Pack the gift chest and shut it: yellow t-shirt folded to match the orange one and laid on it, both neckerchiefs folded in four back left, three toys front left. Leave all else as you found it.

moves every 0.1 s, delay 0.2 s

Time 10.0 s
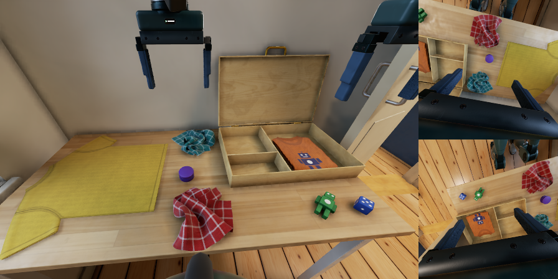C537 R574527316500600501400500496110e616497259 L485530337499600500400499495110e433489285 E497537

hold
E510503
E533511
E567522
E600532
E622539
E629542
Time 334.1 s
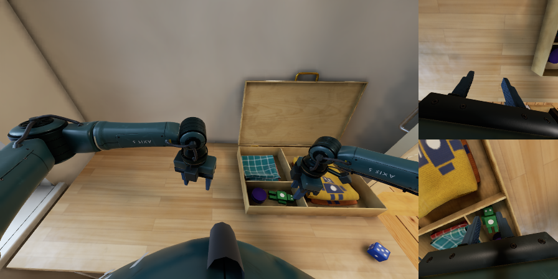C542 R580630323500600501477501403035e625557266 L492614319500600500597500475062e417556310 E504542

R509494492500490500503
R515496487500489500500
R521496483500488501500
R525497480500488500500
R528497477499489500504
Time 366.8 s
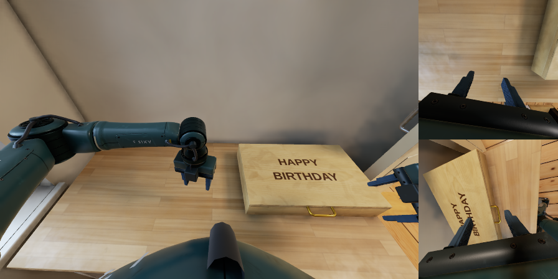C542 R610597298501594534498534406070e633534208 L492614319500600500597500475062e417556309 E504542

hold
hold
hold
hold
hold
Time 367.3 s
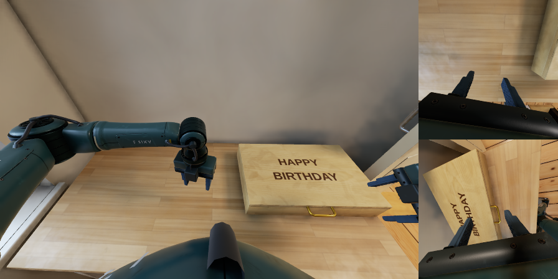C542 R610597298501594534498534406070e633534208 L492614319500600500597500475062e417556310 E504542

hold
hold
hold
hold
hold
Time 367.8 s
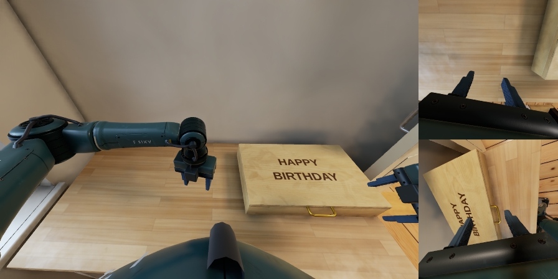C542 R610597298501594534498534406070e633534208 L492614319500600500597500475062e417556310 E504542

done
